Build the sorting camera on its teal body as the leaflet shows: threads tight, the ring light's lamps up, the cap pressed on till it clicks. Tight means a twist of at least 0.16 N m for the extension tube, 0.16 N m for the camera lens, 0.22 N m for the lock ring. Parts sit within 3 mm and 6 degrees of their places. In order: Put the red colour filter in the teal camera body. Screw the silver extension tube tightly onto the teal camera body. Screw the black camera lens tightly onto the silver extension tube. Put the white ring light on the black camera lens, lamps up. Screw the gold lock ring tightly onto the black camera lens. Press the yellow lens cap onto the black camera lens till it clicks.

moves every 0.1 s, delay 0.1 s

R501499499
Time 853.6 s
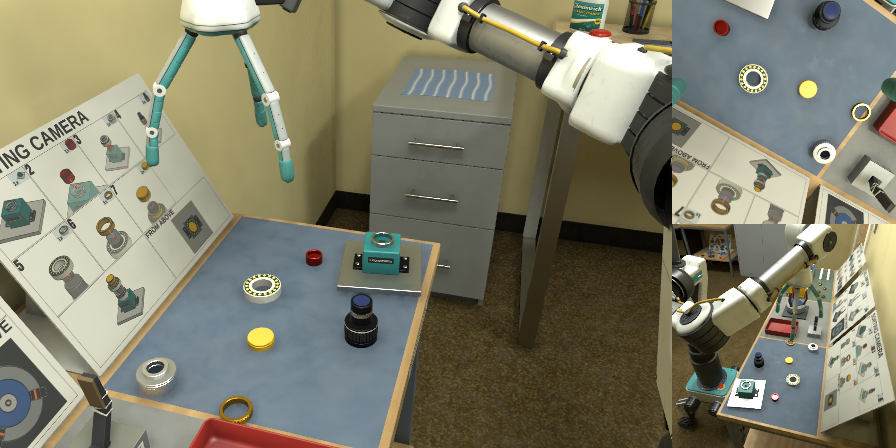C531 R467575418500600500475500403175t500404700i583548700m417548700e528541469

B495500500
B484500500
B473500500
B473500500
B484500500
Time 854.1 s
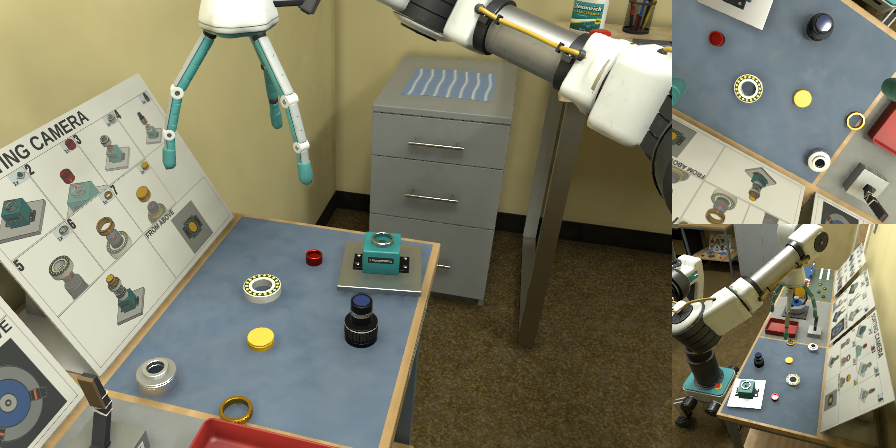C531 R474575416500600500475500403175t500404700i583548700m417548700e534541468

hold
hold
hold
hold
hold
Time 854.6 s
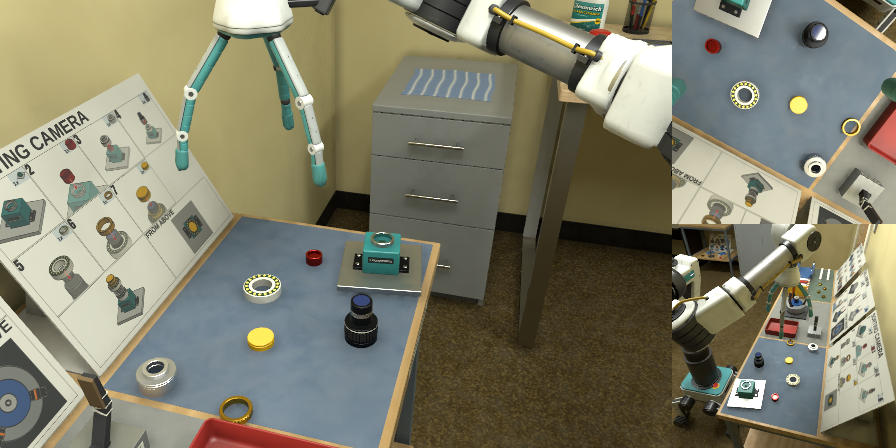C531 R476575416500600500475500403175t500404700i583548700m417548700e538541467

hold
hold
hold
R502501501500494500500t500505500i496498500m504498500e505498504
R502503504500487500500t500510500i491495500m509495500e510493507
R504508509500473500500t500512500i490494500m510494500e517486511
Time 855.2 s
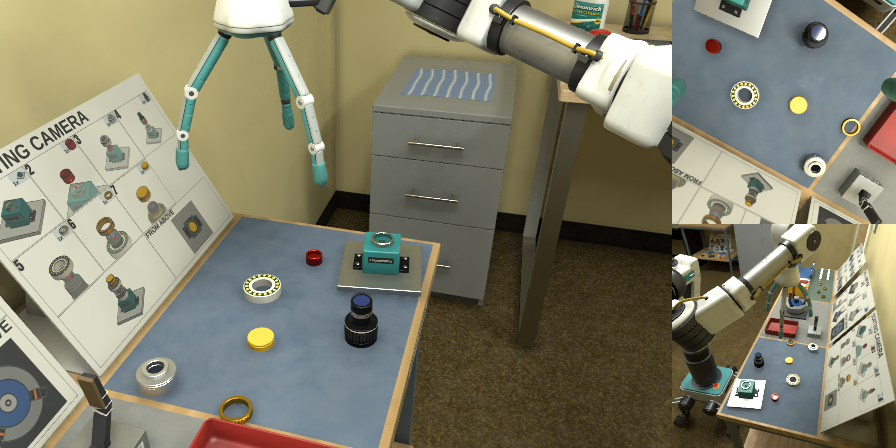C531 R476575416500600500476500403175t500405700i582547700m418547700e538541467

R506513514500461500500t500511500i491494500m509494500e525479515
R508519520500449500500t500511500i490495500m509494500
R510524524500442500500t500511500i490495500m510495500
R510530528500438500500t500511500i490495500m510495500e527505522
R511534531500436500500t500511500i491494500m510495500e529510523
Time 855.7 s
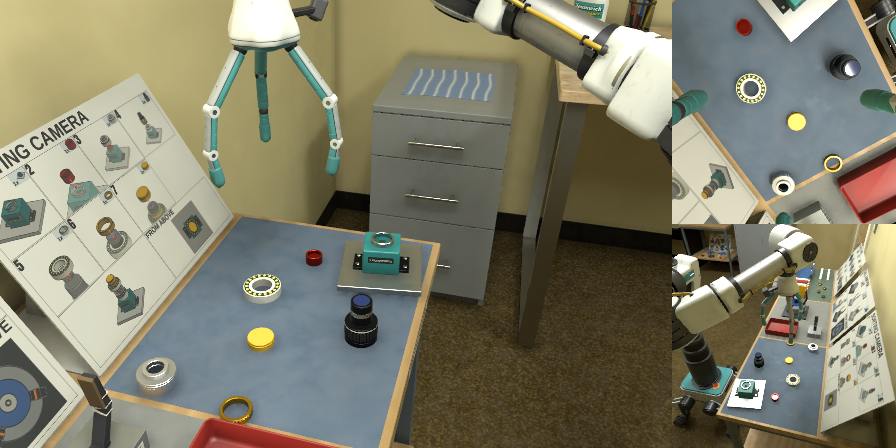C531 R478581422500600500529500404138t500425700i565538700m434538700e546536472

R512537533500436500500t500511500i491494500m510494500e529514523
R513539534500436500500t500511500i490494500m510494500
R512543535500436500500t500511500i490494500m510494500
R512544536500436500500t500511500i490494500m510494500
R513544534500436500500t500511500i490494500m510494500
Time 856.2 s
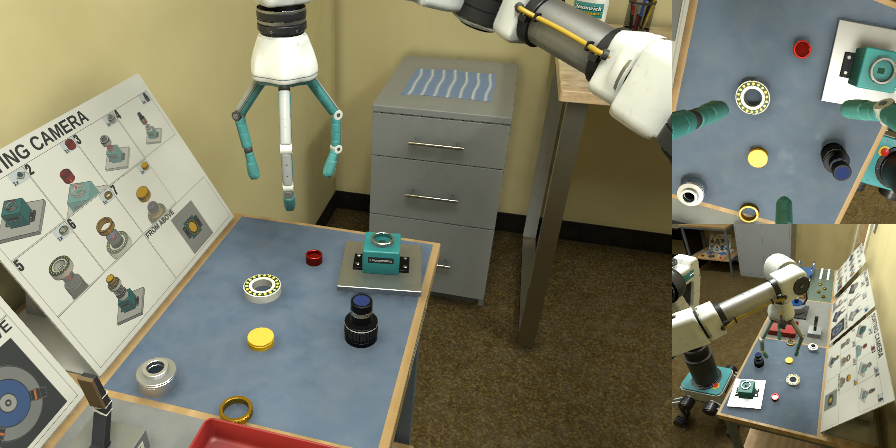C531 R482597436500600500593500462102t500443700i550529700m450529700e556542481

R513544533500436500500t500512500i490494500m510494500
R511544530500436501500t500512500i490494500m510494500e525520514
R510543526500435501500t500512500i489494500m510494500
R508541522500435501500t500505499i493496499m507496499
R507538517500435500500t500519496i475486494m524486494
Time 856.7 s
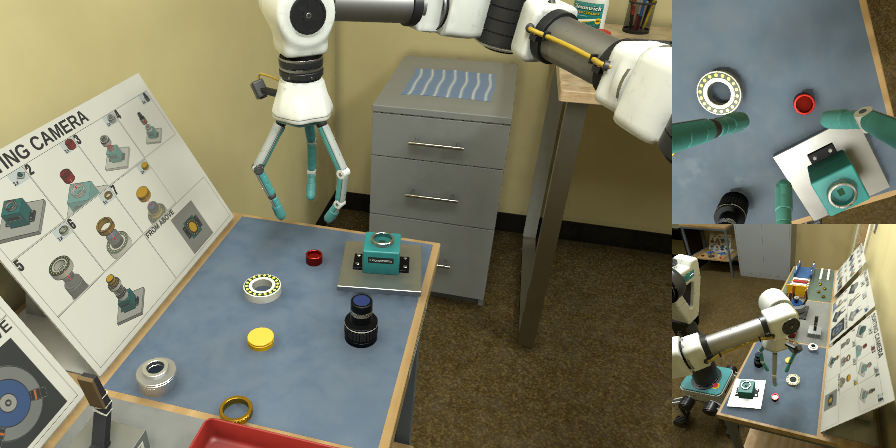C531 R487615449500600500588500548065t500462700i535520700m466520700e567552487

R505536512500436500500t500501500i498499500m502499500
R503532506500437500500t500511498i487493497m513493497
R502527502500439500500t500492502i511507503m489506503
R501522500500444500500t500495501
R501516499500456500500
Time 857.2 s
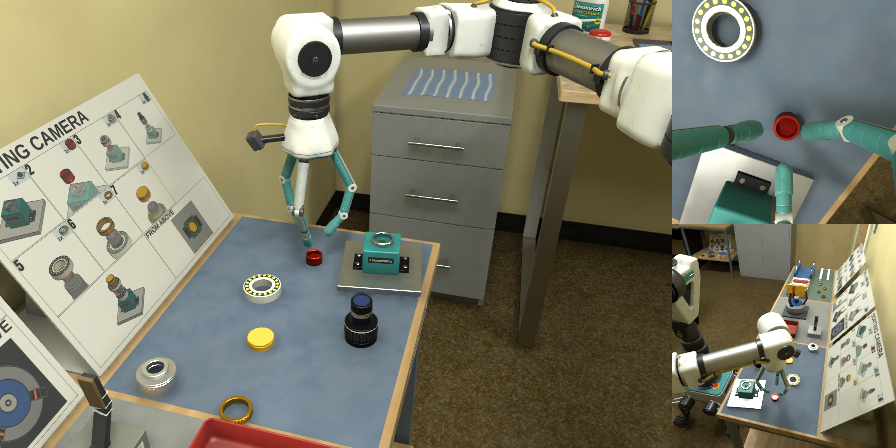C531 R488630454500600500518500598035t500474698i520512697m480512697e570558489

R500511499500469501500
R501505499500482501500i501500500
R501502499
hold
hold
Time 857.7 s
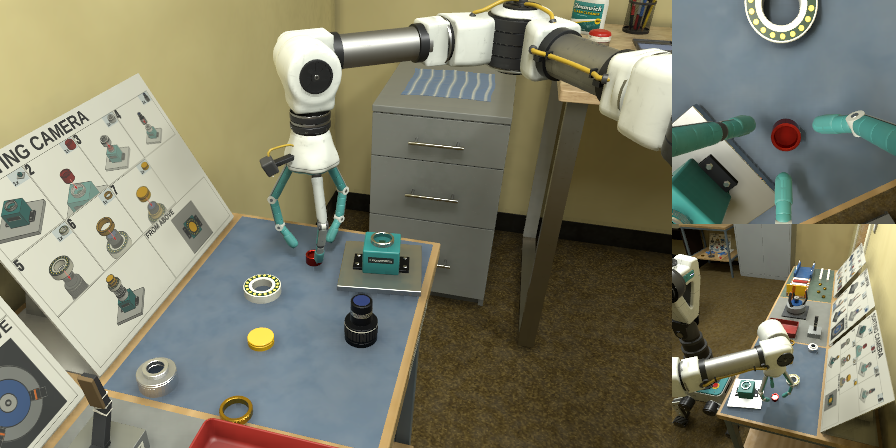C531 R488635455500600500475500597055t500466699i530517700m470517700e571560490

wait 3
R501497498
R501497497
hold
hold
R501498499
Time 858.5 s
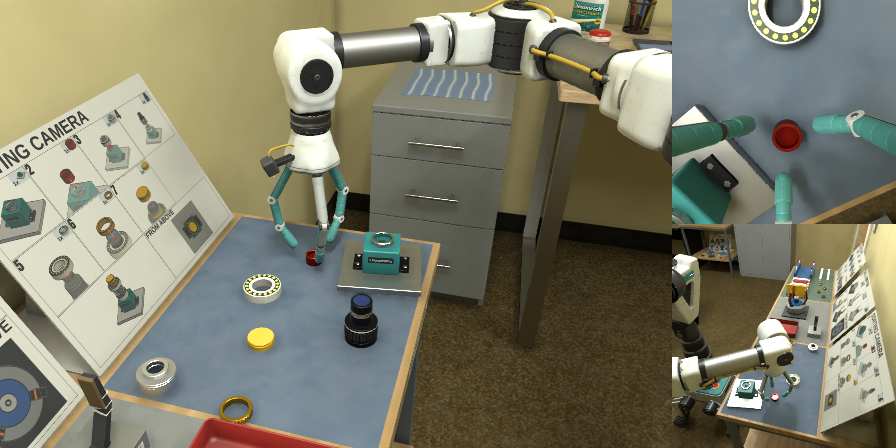C531 R488635454500600500474500597055t500466699i530517700m470517700e571560489

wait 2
R501501499t500505500i495497500m505498500
R501505500t500510500i491495500m509495500
R501509501t500503499i495497499m505498499
R500510501t500508498i490494497m510494497
R500509500t500503500i497498500m503498500
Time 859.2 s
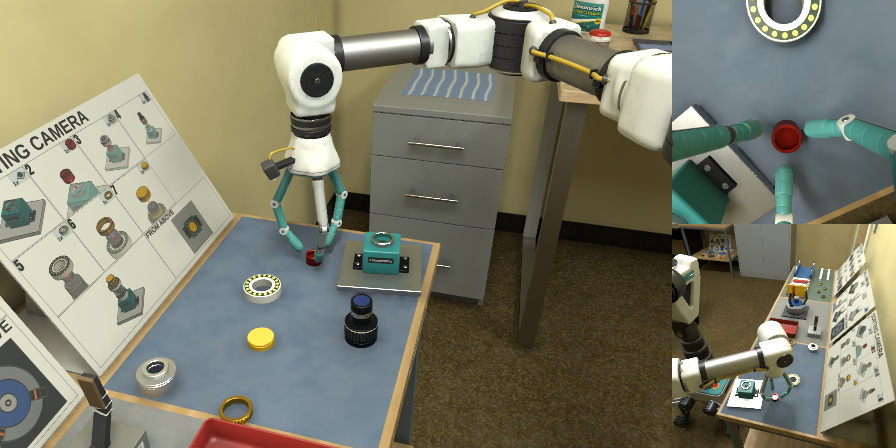C531 R489636455500600500474500597040t500473699i523513699m477513699e571561490

R500507499t500503500i497498500m503498500
R501504499t500506499i492495498m508495498
Rt500499500i500500501m500500501
Rt500504499i495498499m505497499
Rt500499501i501501501m499501501
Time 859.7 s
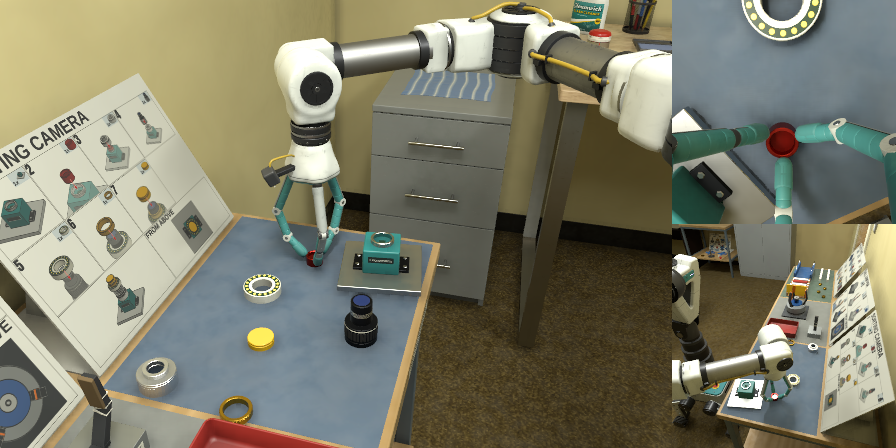C531 R488639455500600500474500597027t500478698i517509698m483509698e571562490

Rt500505499i493496498m507496498
Rt500510498i488493496m512493496
Rt500512497i485491495m515492495
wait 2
R501492499500498500500
R503483499500496500500
R512469496500491500500t500507498i489493496m510494497
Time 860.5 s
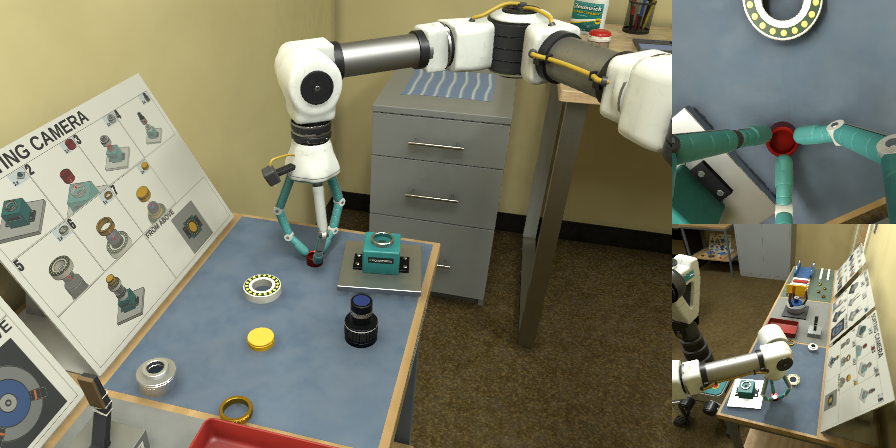C531 R489638455500600500473500596014t500485697i511506697m489506697e571562490

R523458493500487500500t500505500i494497499m506497499
R532454490500485500500t500505500i493497499m507497499
R526466493500488500500t500496503i504503504m496503504
Rt500498503i502502504m498502504
Ri500502503m499501503
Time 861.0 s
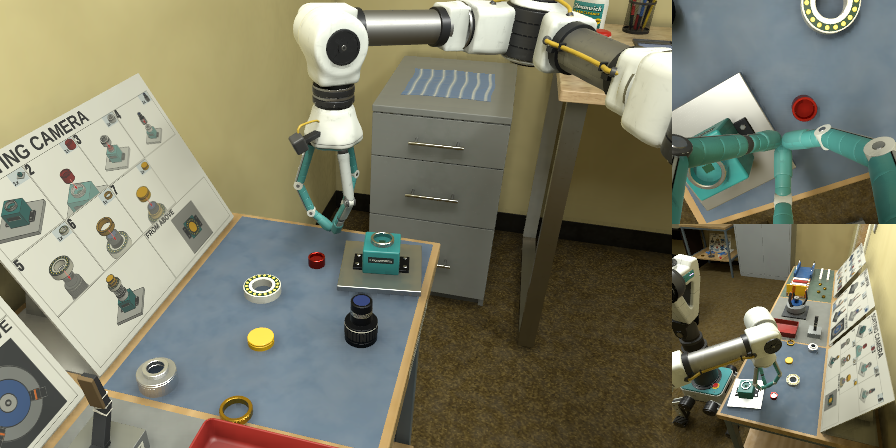C531 R497624453499600500458500591003t500489698i506503698m494503698e577558492

Rt500503501i497499501m503499501
R501499498t500505500i495498500m505498500
Rt500505500i496498500m504498500
Rt500505500
R500499499t500499500i502501499m498502499
R499499499t500493500i507504499m493504499
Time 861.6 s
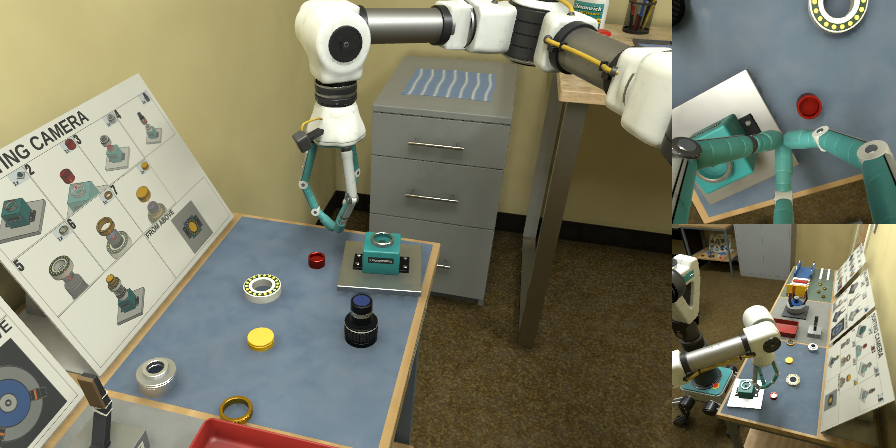C531 R498624453500600499457501590000t500493700i505503701m495503701e578558492

R497501499t500487499i512507499m489507499
R494504499500501500500t500484500i515509500m485508500
R490508499500502500500t500483500i516509500m485509500
R488511499500503500500t500485500i513508500m486508500
R486514499500503500500
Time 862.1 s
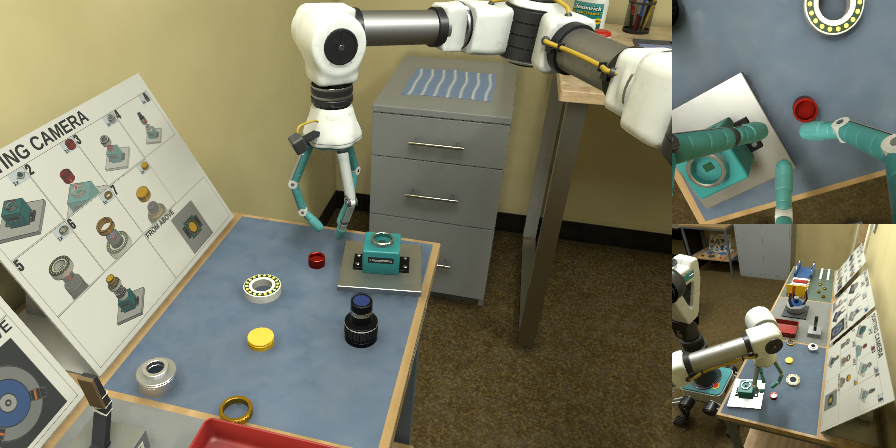C531 R496625453500600499458501591036t500475700i521512700m479512700e576558491

R487515500500503500500i504502500
R488516500500503501500
R491515500501503501500
R494514499
R496510498500502500500
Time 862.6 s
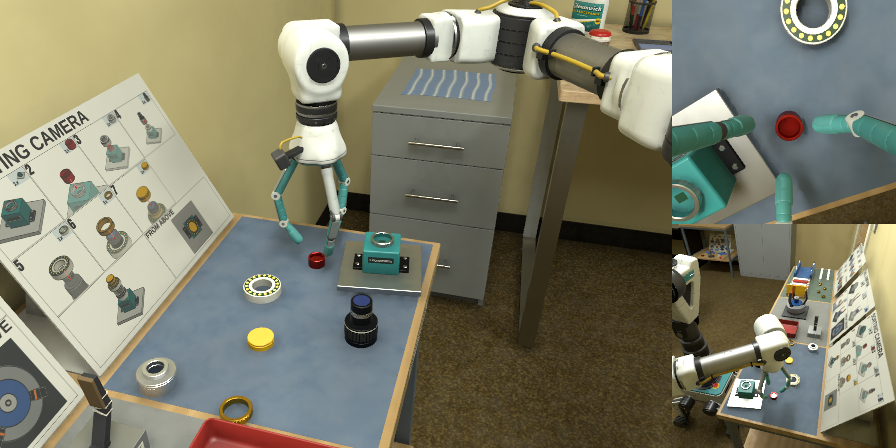C531 R491632453500600499462501592056t500466699i530517700m470517700e572560490

R498507498
R500503499500501500500
R501501499
hold
hold
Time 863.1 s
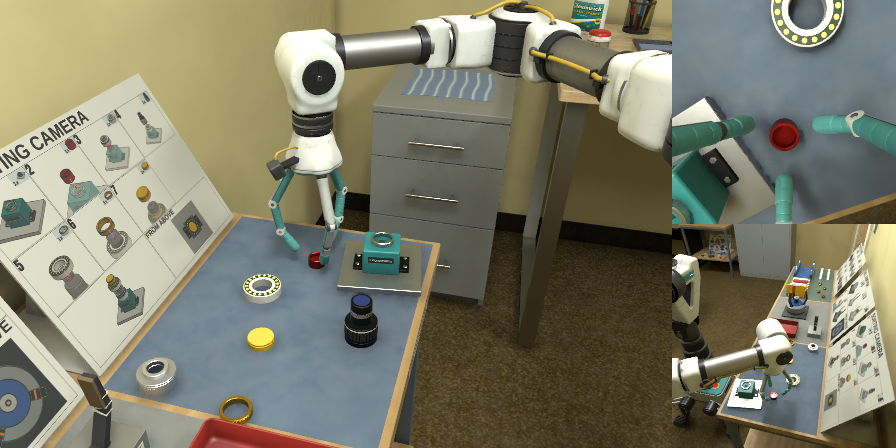C531 R489635453500600499464501593056t500466699i530517700m470517700e571561490

R501502499t500506500i495497500m505497500
R501504499t500511500i490494500m510494500
R501508499t500503499i495497499m505497499
R500509499t500508498i489494497m511494497
R500509499t500503500i498499500m503499500
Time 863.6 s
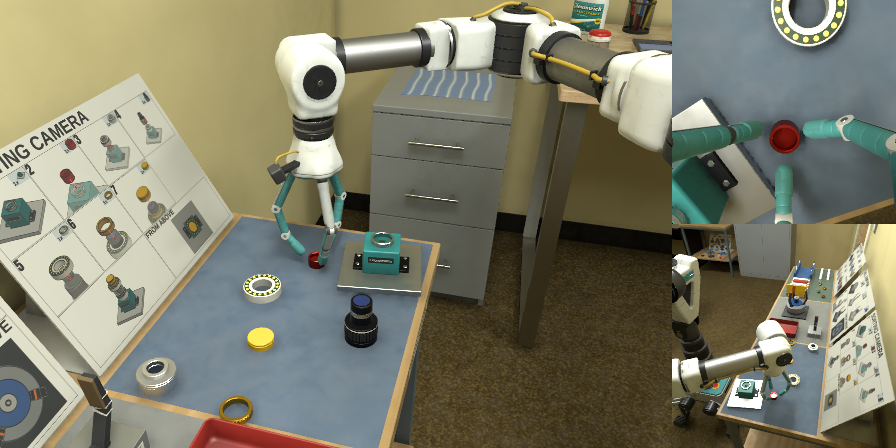C531 R490637453500600499464501593039t500473699i522513699m478513699e571562490

R500507499t500504500i495497500m505497500
Rt500498502i502501502m498501502
Rt500502500i497498500m502498500
Rt500500501i502501501m498501501
Rt500503500i498499500m502499500
Rt500505500i496498500m504498500
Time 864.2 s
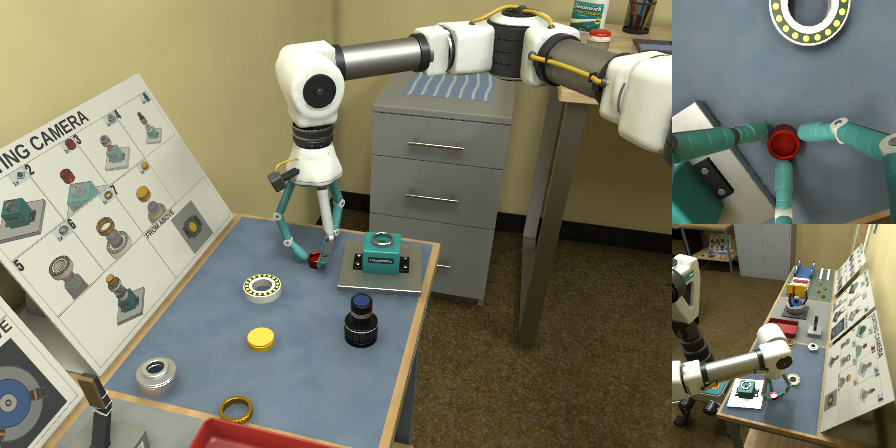C531 R489639453500600500464500593030t500477700i518510699m482511699e571563490

hold
Rt500505500i496498500m504498500
Rt500503499i495497498m505497498
Rt500508497i489494496m511494496
Rt500513495i482490493m517490493
Rt500514495i482490493m518490493
Rt500512496
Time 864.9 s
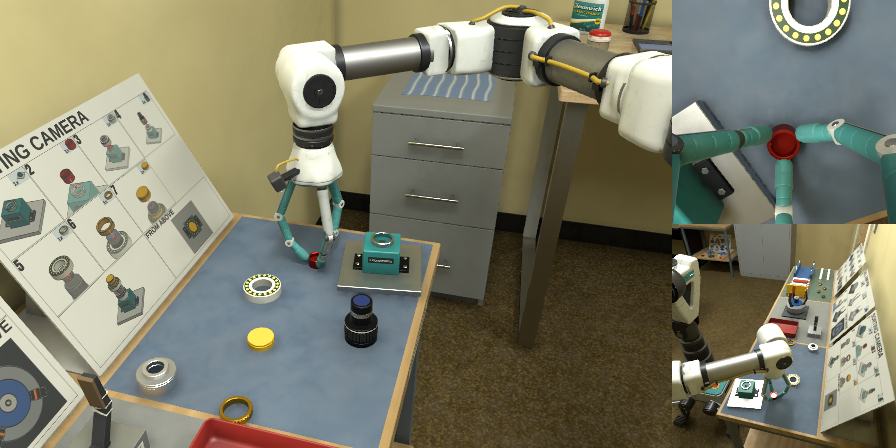C531 R489639453500600500464500593023t500482699i515509699m484509699e571563490

hold
hold
R501491499500498500500
R503483498500496500500
R511469497500492500500
R522458495500488501500
